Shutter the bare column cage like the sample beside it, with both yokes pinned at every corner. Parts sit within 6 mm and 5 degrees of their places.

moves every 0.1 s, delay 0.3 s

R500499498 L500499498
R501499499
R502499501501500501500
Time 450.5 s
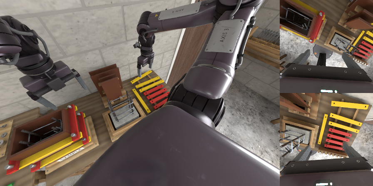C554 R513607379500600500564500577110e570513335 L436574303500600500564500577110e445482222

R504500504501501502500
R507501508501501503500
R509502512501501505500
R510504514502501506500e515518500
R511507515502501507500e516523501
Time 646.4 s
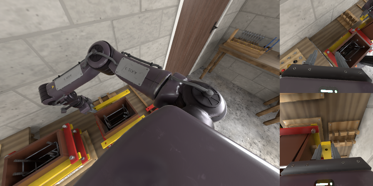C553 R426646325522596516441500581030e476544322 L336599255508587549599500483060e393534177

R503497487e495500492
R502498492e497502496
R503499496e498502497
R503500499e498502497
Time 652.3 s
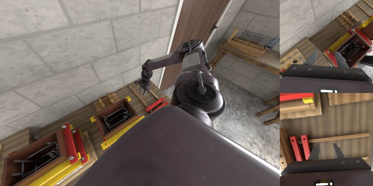C554 R513672381485598490444500583046e563554348 L335599255508587549599500483060e392534177

R557516498497499504500
R554515497497499504500
R549513497498499504500
R539510498498499503500
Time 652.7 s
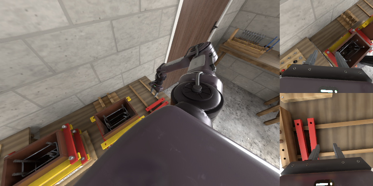C554 R538680381478596485443500582046e572555344 L335599255508587549599500483060e392534177

R526507498499500502500
R515504499
R510502498500500501500
R506501498
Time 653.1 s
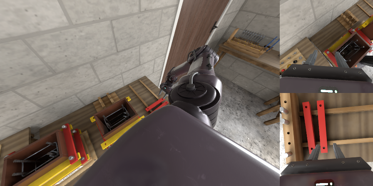C554 R558686381473595481442500581046e574558343 L335599255508587549599500483060e392534177

R503500499
R500499499500500500500
R500499499
hold
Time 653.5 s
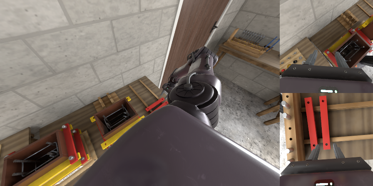C554 R562687380472594481442499581046e574559342 L335599255508587549599500483060e392534178

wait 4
R499499498
hold
R499499498
hold
hold
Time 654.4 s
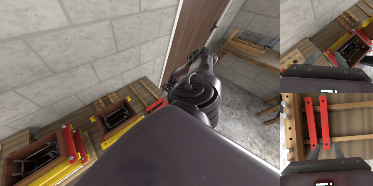C554 R562687380472594481442500581046e574560343 L335599255508587549599500483060e392534177

R499508499
R498518498
R499521498
R500519499
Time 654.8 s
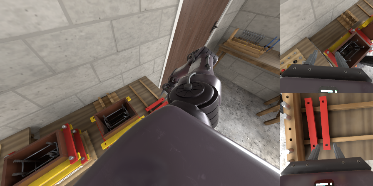C554 R561687380472594481442500581046e574559342 L335599255508587549599500483060e392534177

R500514499500500501500
R500509498500500500460
R500504499500500500460
R500501499500500500460
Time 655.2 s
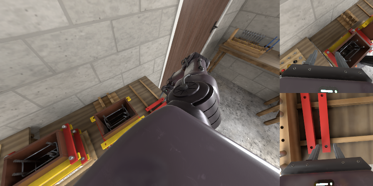C554 R561696380472594480442500581046e569567343 L335599255508587548599500483060e392534177

hold
R500499499500500500467
hold
R500497499
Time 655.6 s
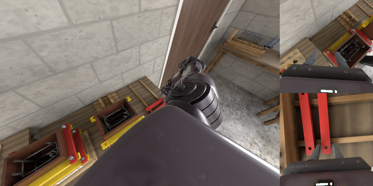C554 R561699380472594480442500581033e568570343 L335599255508587549599500483060e392534177

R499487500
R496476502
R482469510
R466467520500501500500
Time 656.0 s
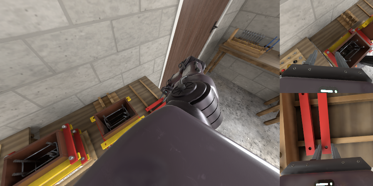C554 R561698380472594480442500581030e568570343 L335599255508587549599500483060e392534177

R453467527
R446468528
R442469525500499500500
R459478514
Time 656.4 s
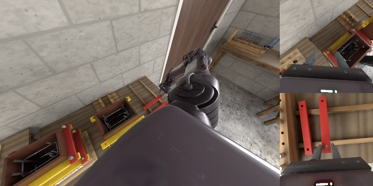C554 R552686385472594481442499582030e569561345 L335599255508587549599500483060e392534178

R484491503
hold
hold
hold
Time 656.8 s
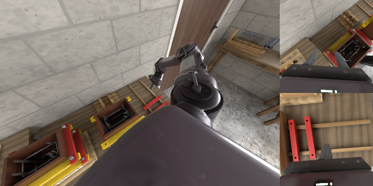C554 R531674395472594480442500581000e562558348 L335599255508587548599500483060e393534177

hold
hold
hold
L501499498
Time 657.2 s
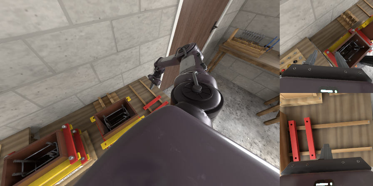C554 R530674395472594480442500581000e561558349 L335599255508587549599500483060e392534177

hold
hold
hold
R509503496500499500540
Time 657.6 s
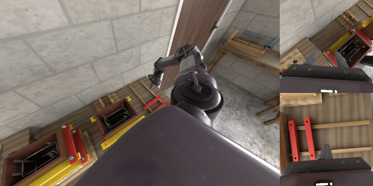C554 R531674395472594480442500581000e562558348 L335599255508587549599500483060e392534177

R519508492500498500540
R530514487500498500540
R536518485501497501540
R537519485501497501540
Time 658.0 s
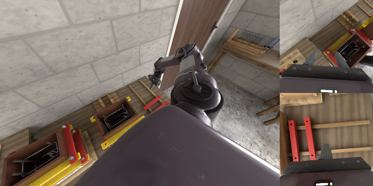C554 R532675395472594480441500581000e562559348 L335599255508587549599500483060e392534177

R531517487500497500533
R522512491500498500500
R514508493
R509504495501499500500
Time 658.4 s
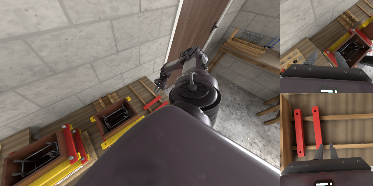C554 R546683389472594479438499578027e566561346 L335599255508587549599500483060e392534177

R505502497
R503500498
hold
R500499499
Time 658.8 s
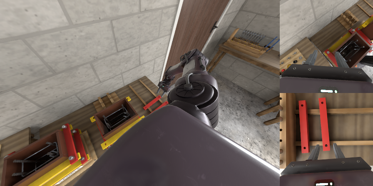C554 R553687386472594479436499577046e568563345 L335599255508587548599500483060e392534177

hold
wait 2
R499508500499500500500
R498518500
R498521499
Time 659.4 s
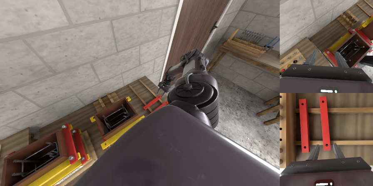C554 R554687386473594479436499577046e568563345 L335599255508587549599500483060e392534177

R499518499
R500514499
R500509499
R500504498
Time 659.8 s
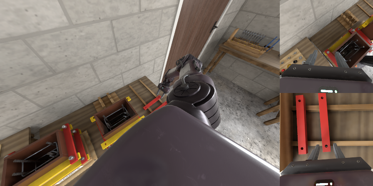C554 R553694387473594478436500577046e563570345 L335599255508587549599500483060e392534177

hold
hold
R500499499500500500460
R501499499500500500460
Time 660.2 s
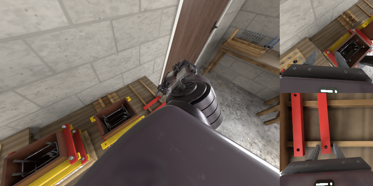C554 R553699387473594478436499577046e561576344 L335599255508587549599500483060e392534177

R501499499500500500460
R500499499500500500460
R500499499500500500470
hold
hold
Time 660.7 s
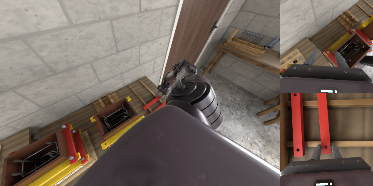C554 R553699387473594478436499577030e561576344 L335599255508587549599500483060e392534177

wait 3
R499487499
R496475501
R484468507
R469467513500501500500
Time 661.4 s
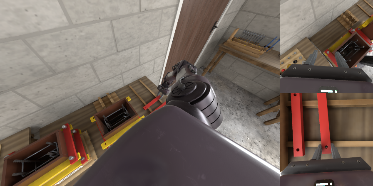C554 R553698386473594477436500577030e561576344 L335599255508587549599500483060e392534177

R459467518500502500500
R455469519
R452470517
R450471513
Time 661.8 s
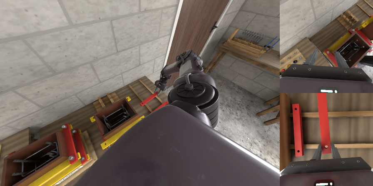C554 R544685391473594479437499578030e563565347 L335599255508587549599500483060e392534177

R450471509
R449472505
R448472499500498500500
R448473495500497500500
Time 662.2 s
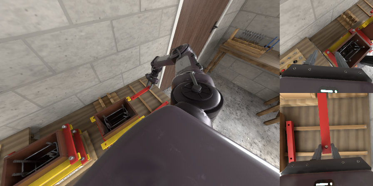C554 R523672399472594479437499578030e556560350 L335599255508587548599500483060e392534177

R448474491499496500500
R449475487499495501500
R449476484500495501500
R450477482500494500500
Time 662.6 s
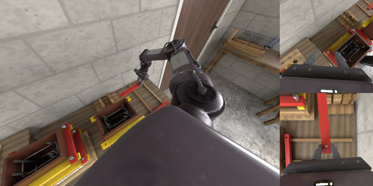C554 R500661399473594478435500576030e547556352 L335599255508587549599500483060e393534177

R450477479499493500500e467491500
R451478477499493501500e467489500
R452479475500492501500
R452481472500491501500
